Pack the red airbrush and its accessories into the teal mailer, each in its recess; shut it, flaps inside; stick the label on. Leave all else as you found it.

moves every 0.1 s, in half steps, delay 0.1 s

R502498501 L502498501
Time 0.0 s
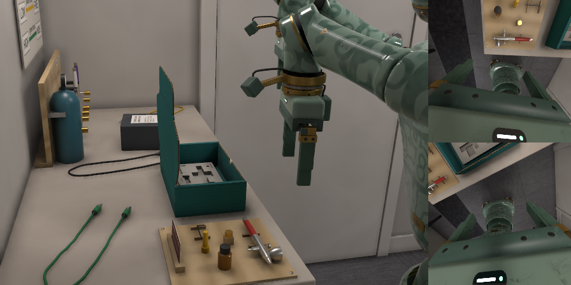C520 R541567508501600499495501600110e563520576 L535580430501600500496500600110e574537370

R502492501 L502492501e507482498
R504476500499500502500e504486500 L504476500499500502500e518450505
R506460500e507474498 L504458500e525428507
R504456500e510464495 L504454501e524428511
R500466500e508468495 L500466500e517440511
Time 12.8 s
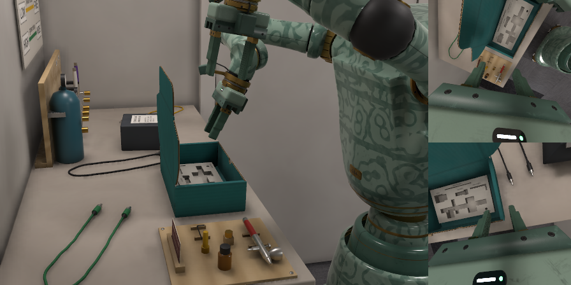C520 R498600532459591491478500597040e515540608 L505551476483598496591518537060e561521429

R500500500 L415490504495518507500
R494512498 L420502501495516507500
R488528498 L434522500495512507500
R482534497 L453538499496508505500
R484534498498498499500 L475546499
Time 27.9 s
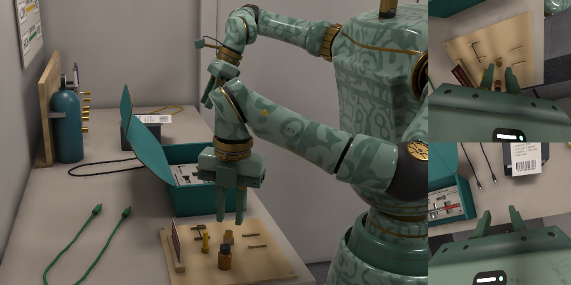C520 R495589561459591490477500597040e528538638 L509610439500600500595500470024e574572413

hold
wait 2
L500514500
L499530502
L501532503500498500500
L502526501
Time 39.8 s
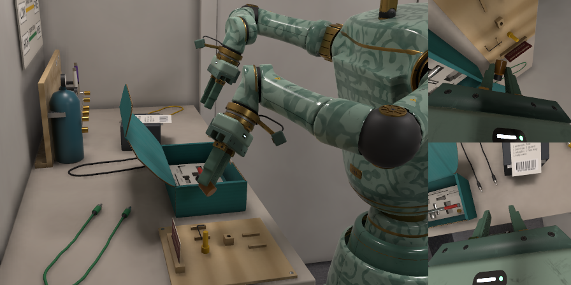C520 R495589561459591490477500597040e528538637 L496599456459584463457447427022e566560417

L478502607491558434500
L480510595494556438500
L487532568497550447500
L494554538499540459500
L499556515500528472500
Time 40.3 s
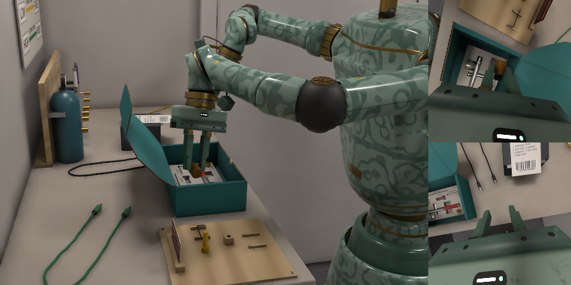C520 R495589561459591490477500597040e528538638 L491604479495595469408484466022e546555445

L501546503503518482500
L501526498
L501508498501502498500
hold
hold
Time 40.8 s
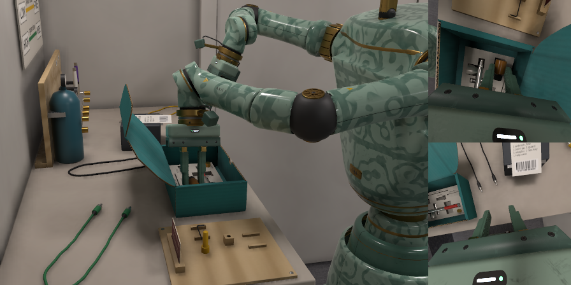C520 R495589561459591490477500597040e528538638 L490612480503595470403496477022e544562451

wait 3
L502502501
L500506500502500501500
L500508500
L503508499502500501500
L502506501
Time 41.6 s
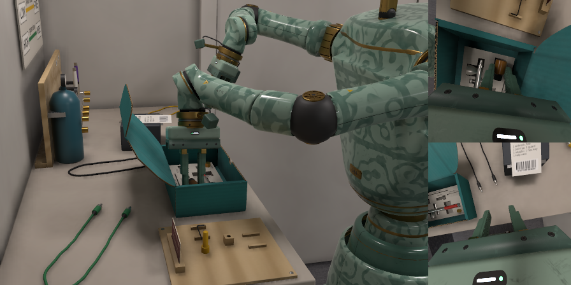C520 R495589561459591490477500597040e528538638 L490614480503596471403496476022e545563451

L500504500
L501504498
L503502497
L503502497
L501504498
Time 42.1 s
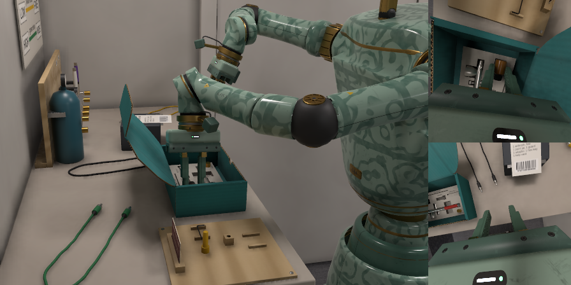C520 R495589561459591490477500597040e528538638 L491615480502596472403496476022e545564450

L500506500500500500510
L502502501500502500509
L502500501
hold
hold
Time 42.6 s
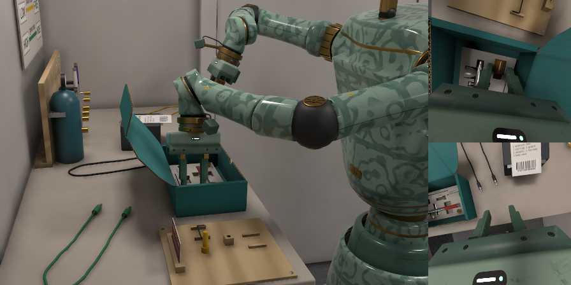C520 R495589561459591490477500597040e528538638 L491616480503596472403496477031e545565450

hold
L501478498
L501452498499498502500
L504434495502496505500
L505428487505492510500
L513442462512476530500
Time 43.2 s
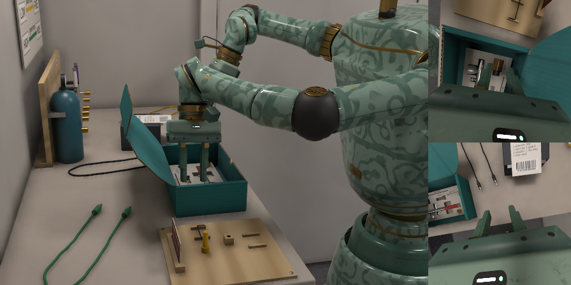C520 R495589561459591490477501597040e528538638 L491608479501596472403494476031e545559448

L520466437519460550497
L526486422524452561500
L527496420528450562500
L528500421532450562500
L529500419537454559500
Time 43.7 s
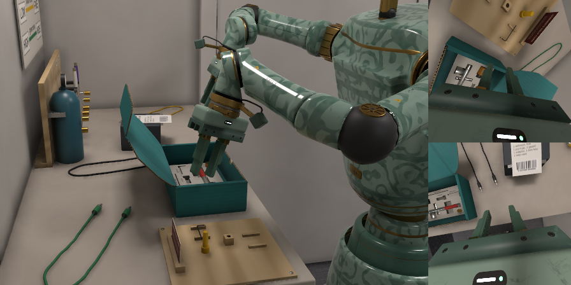C520 R495589561459591490477501597040e528538638 L496599463465592483429462441028e563562420

L534502419542458557500
L535502419546460558500
L535502421549462557500
L531504424549466555500
L519520441545472550500
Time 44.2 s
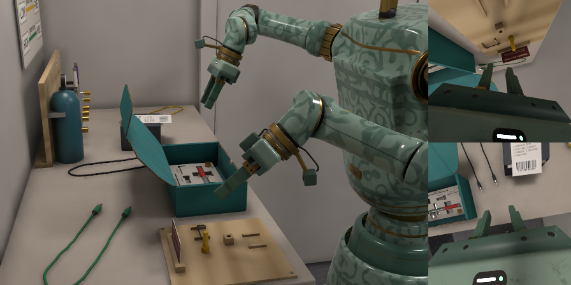C520 R495589561459591490477501597040e528538638 L505599441425566493483470406028e602570400

L504536461539480543500
L495542481529488530500
L492538493519494518500
L494522500510496508500
hold
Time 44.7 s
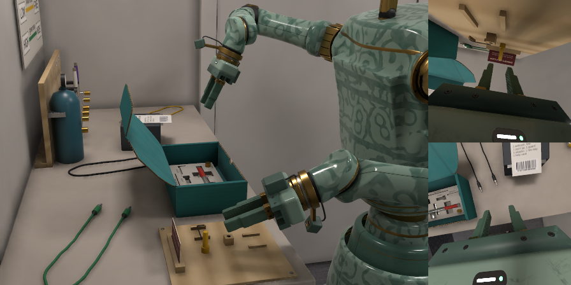C520 R495589561459591490477501597040e528538638 L506607432408539495505500400028e618573399

hold
hold
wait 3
L490514498
L481530499
L477532500
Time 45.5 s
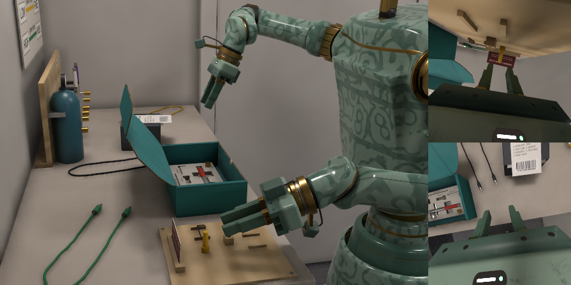C520 R495589561459591490477500597040e528538638 L505609432408538495506501400028e617575400

L474526501
L474516501
L478510500
L489504500
hold
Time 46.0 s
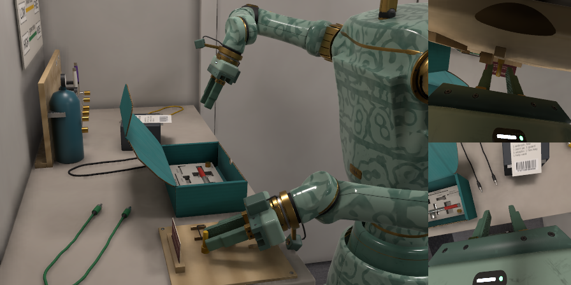C520 R495589561459591490477500597040e528538638 L498616432408538495506501400028e612582403

hold
L500500500500500500472
L500500500
hold
hold
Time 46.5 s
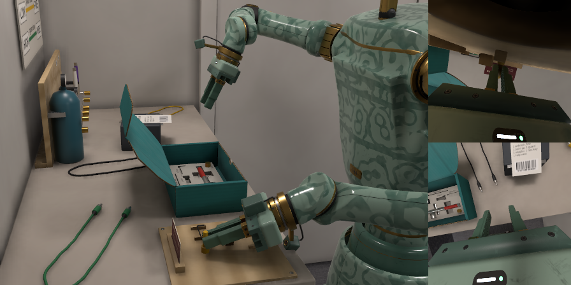C520 R495589561459591490477500597040e528538638 L497616432408538495506501400008e611582403

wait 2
L501476498506498496500
L500452500514494492500
L500436504525490486500
L498432516534484479500
L491446550546474469500
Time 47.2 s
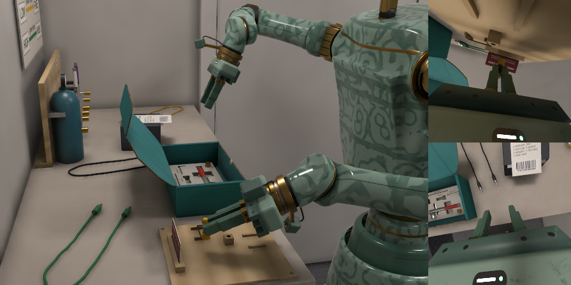C520 R495589561459591490477500597040e528538638 L497607432410544495511511401008e610577401

L484468586557464462500
L483484611562460457500
L483494622560456455500
L482498624556452455500
L482498624550448453500
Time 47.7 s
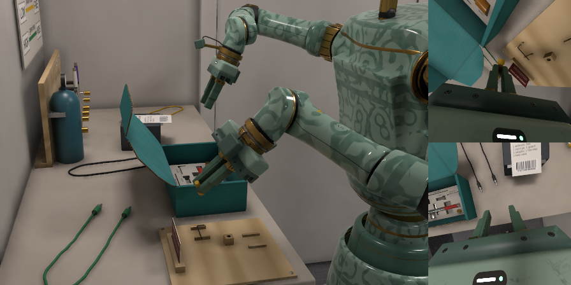C520 R495589561459591490477500597040e528538638 L493599455432574500551547428008e583579410

L483498622545444451500
L484498620540442451500
L484502614538440452500
L486512604532442455500
L492534570525452463500
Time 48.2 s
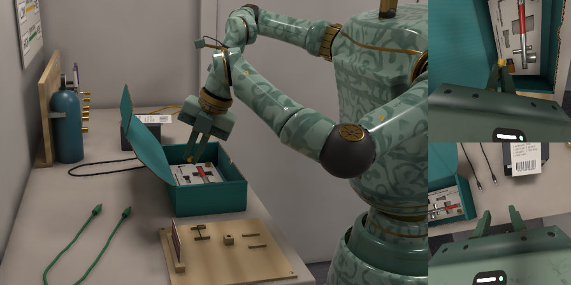C520 R495589561459591490477500597040e528538638 L488600487470595509594531487008e553570435

L496554537518462470500
L499556513512472479500
L501546503507482488500
L502524501502492494500
L502506501501498498500
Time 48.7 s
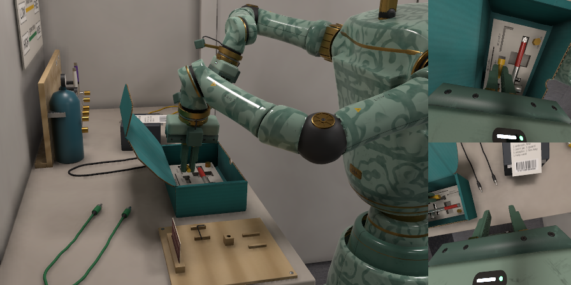C520 R495589561459591490477500597040e528538638 L486612498491598517597505522008e548571447

hold
hold
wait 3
L501500498
L501504498498500499500
L502506501
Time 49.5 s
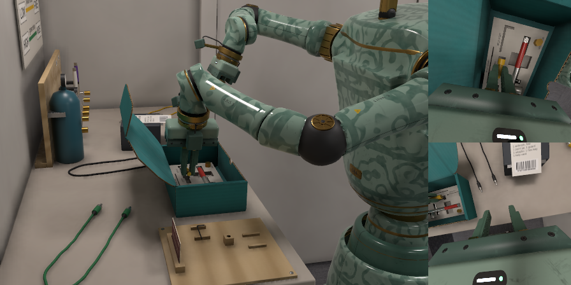C520 R495589561459591490477500597040e528538638 L486613498492598517597504523008e548572447

L502506501
L502506501
L501506498
L500504500
L500502504
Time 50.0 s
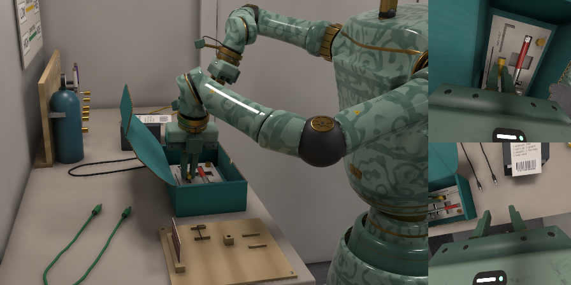C520 R495589561459591490477500597040e528538638 L486615498492598516597504523008e548573447

L500502504
L502506501
L500506500499500502510
L500502500499500502509
hold
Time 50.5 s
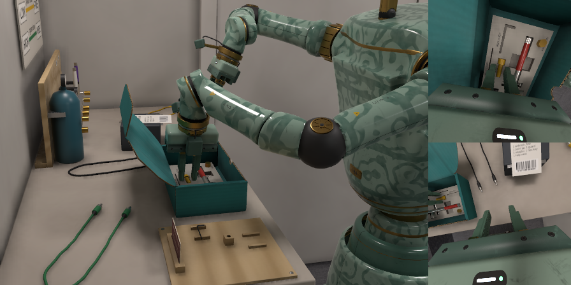C520 R495589561459591490477500597040e528538638 L486616498491598516597505523018e548574448

hold
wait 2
L503474499
L501448498
L503428493
L504422478499500497500
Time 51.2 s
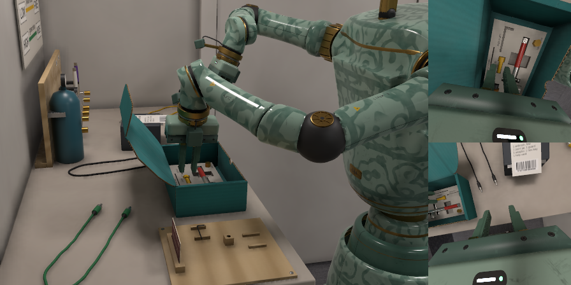C520 R495589561459591490477500597040e528538638 L486609498491598516597505523017e548570447

L510442435493500495500
L516468392490500494500
L520486371490500494500
L522498365490500494500
L521506367488500493500
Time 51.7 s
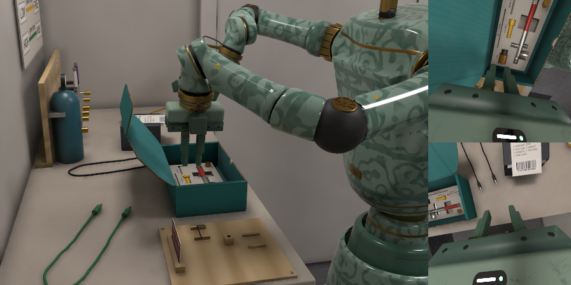C520 R495589561459591490477500597040e528538638 L490598474495599509597503522017e551561435

L519516379488500493500
L513540417491500495500
L507562460493500495500
L503562486
L501546498
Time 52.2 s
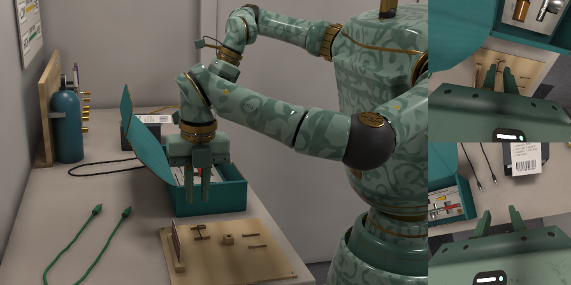C520 R495589561459591490477500597040e528538638 L493609451500600501597500522017e559564424

L502524501e500522504
L502508501
hold
hold
hold
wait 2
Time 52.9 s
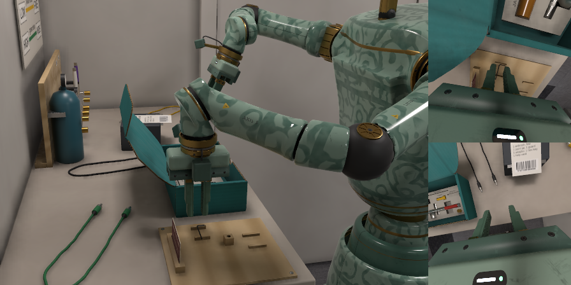C520 R495589561459591490477500597040e528538638 L494613451500600501597500522017e560569425

L504508491
L505516481
L506522479
L505522482
L504520491
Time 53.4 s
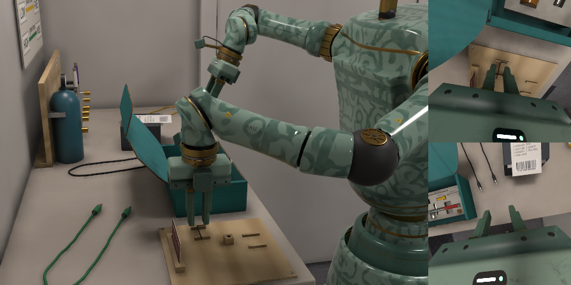C520 R495589561459591490477500597040e528538638 L494617448500600501597500522017e562571424

L501518496
hold
L500502500
hold
L502498501500500500483
L502498501
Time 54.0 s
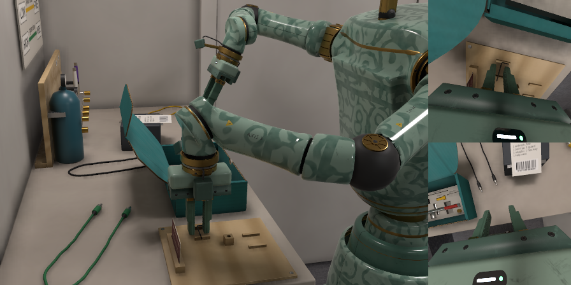C520 R495589561459591490477500597040e528538638 L494620447500600501597500522017e562573424

hold
hold
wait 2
L500474500
L500448500
L502430501
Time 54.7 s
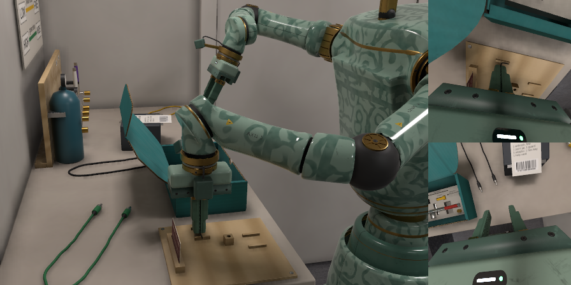C520 R495589561459591490477500597040e528538638 L494618447500600500597500522001e562572424

L501422509
L494428538
L487442572
L479466604498500499500
L475488625
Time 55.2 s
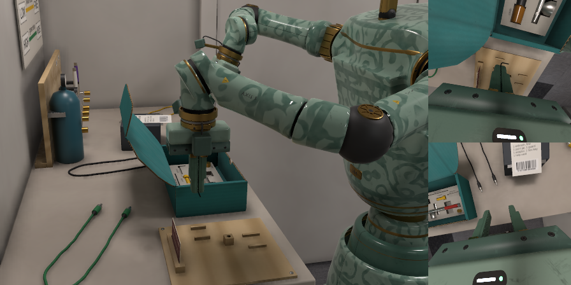C520 R495589561459591490477500597040e528538638 L493600455500600501598500522001e557560426

L476498634
L476500634
L474498634
L475500632e467498614
L478512624
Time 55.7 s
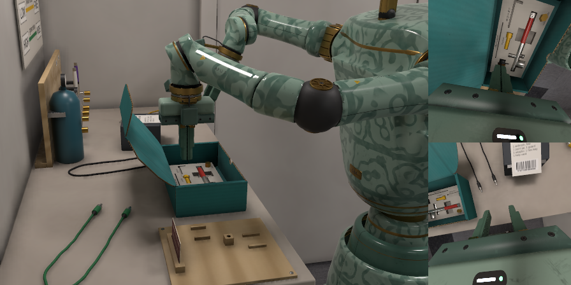C520 R495589561459591490477500597040e528538638 L485599490501600500597499522001e544556450

L482526607502498501500
L489548568
L495564530
L498560506
L500548500
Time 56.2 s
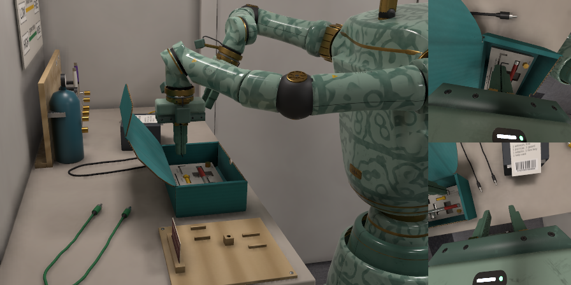C520 R495589561459591490477500597040e528538638 L481608513501600500597499523001e541560473

L500526500
hold
hold
hold
hold
hold
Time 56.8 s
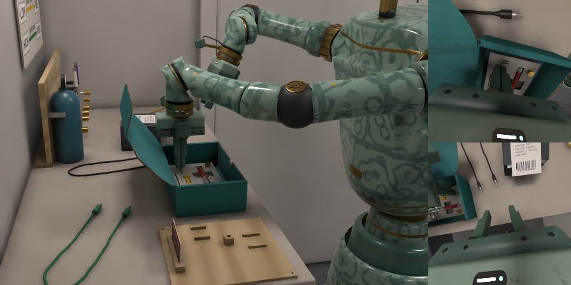C520 R495589561459591490477500597040e528538638 L481615513501600500597499523001e541563474

hold
L500500500
L500504500
L502508501
L502508501
L500504500500500500512
hold
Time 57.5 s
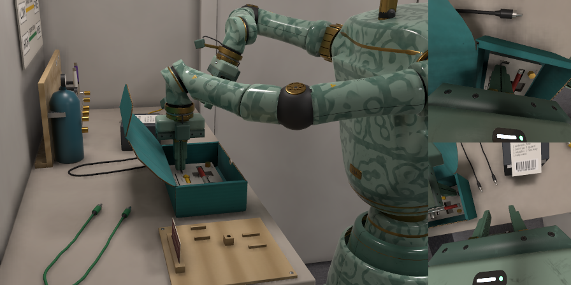C520 R495589561459591490477500597040e528538638 L481617513501600500597499523003e541564474

hold
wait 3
L500474500
L501446498
L503426493
L507422477
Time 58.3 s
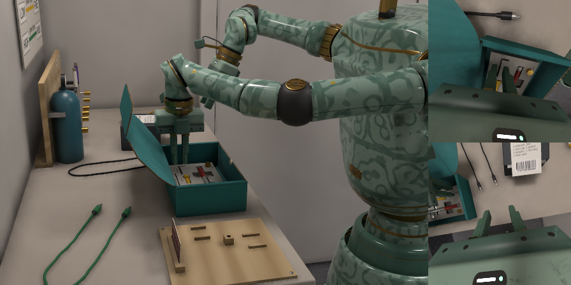C520 R495589561459591490477500597040e528538638 L481611513501600500597499523013e541561474

L516438437
L524462398500500500503
L530480372
R502498494 L531492364
R509500478 L531494364
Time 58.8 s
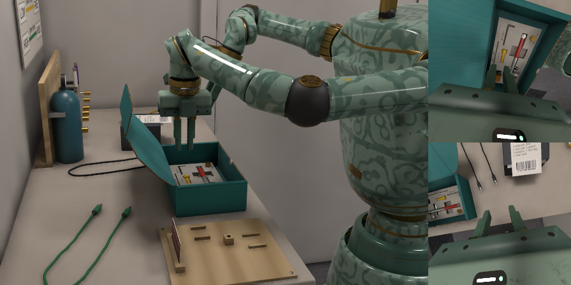C520 R495589561459591490477501597040e528538638 L485597493499600500597501523016e543557452

R515500456 L532494362499502497500
R518500436 L532496362
R521500422 L527498363501500498503
R523502419 L510502362
R521504422 L489506367
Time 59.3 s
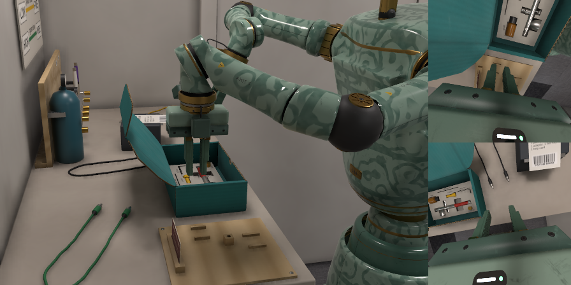C520 R499590548459591490477500597040e521535625 L493596456500600501597500522019e557558426

R509520437 L469514381498500499500
R496534454 L460524403
R489540474 L471534442
R487534491 L488536476
R494520500 L498522495
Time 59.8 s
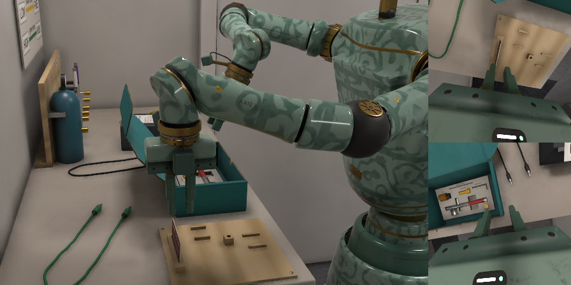C520 R499596533459591491477500597040e515536608 L487601428501600501597499522019e557560426

R499506502 L500508500
hold
hold
hold
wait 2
L496512509
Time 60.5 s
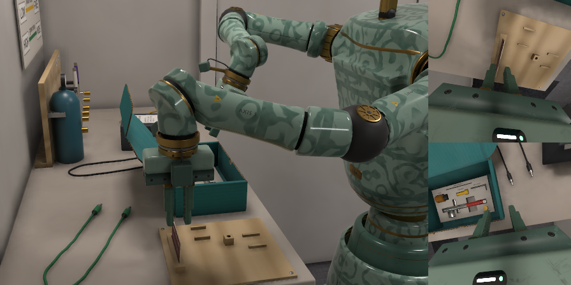C520 R498599532459591490477500597040e515539608 L486604427500600500597500522019e557562426

L494524515
L495528513
L498524506
L499522502
L500520500
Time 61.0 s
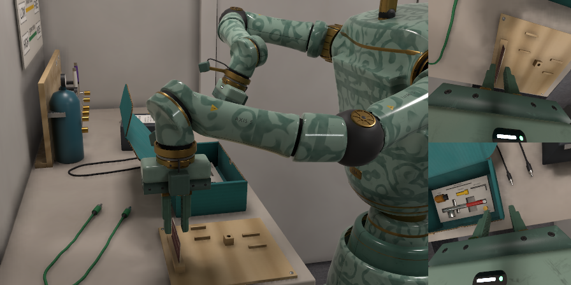C520 R498599533459591490477500597040e515539609 L485610429500600500597500522019e556564428

L501512503
hold
hold
hold
L500498500500502500481
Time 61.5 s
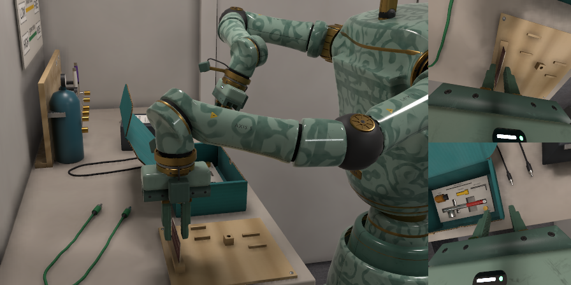C520 R498599533459591490477500597040e515539609 L485613429500600500597500522019e557566428

hold
hold
hold
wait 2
R493514497 L502484501500500500500
R484532496 L502468501
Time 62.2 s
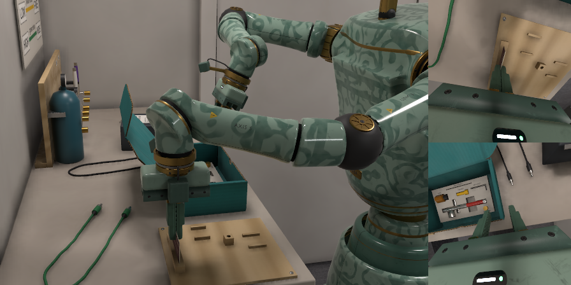C520 R498599532459591490477500597040e515539609 L485613429500600500598500522000e556566428

R482540495 L502452501
R482540495e495538496 L504440501
R484536496 L506430507
R486530497499500502460 L512428520
R492518499 L527442553
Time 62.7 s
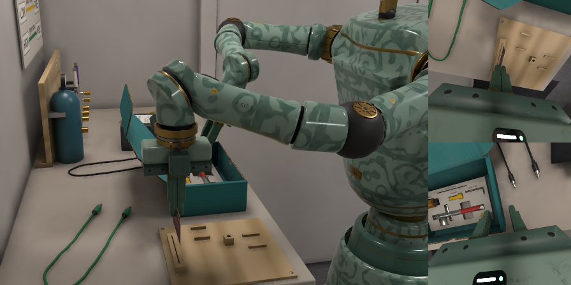C520 R493609531459591490477500597040e514547607 L485600430500600500598500522000e556559427

L542466587
L530488610
L506498622
L485500629
R499502502500500500500 L474500629
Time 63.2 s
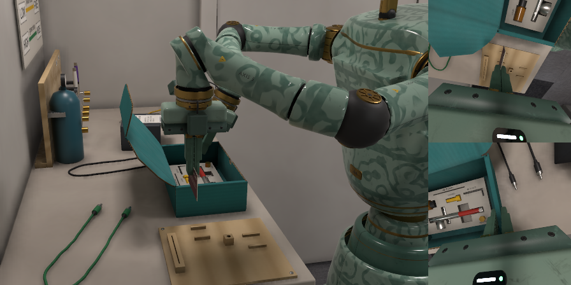C520 R492611531459591490477500597009e514549607 L491591453500600500598500522000e555555427

L471500626
L470502621502498501500e457498595
L472510616502498501500
R502502501 L476524600
L486546565
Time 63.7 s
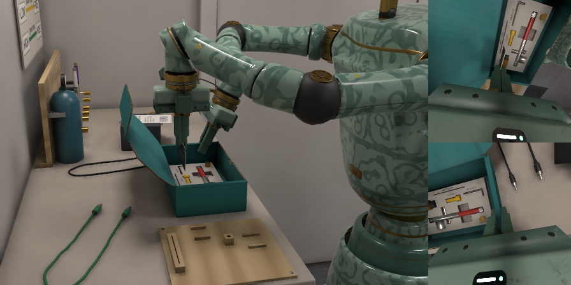C520 R492611531459591490477500597009e514549607 L483592487501600500597499523000e543553451

L494560528
L498556506
L499542502
L502522501
L502506501
